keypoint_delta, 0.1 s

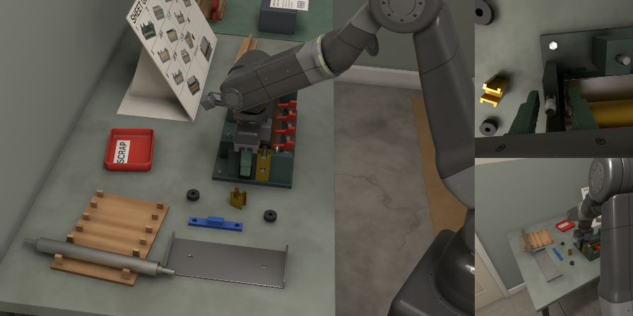R 62 852 1036, 0 100 0, 12 0 99, 35. Base. Camera 901, 3 63 78, 100 -5 0

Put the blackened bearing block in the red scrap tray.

R500500500505500535496501465 B500500500
